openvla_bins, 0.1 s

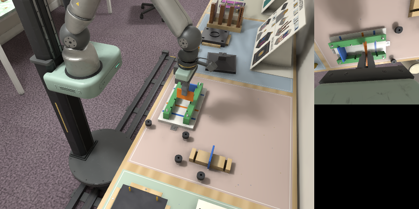R 105 -49 962, 2 71 70, -41 64 -64, 5. Camera 754, -2 -71 -71

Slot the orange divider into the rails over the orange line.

127 129 132 128 125 126 0
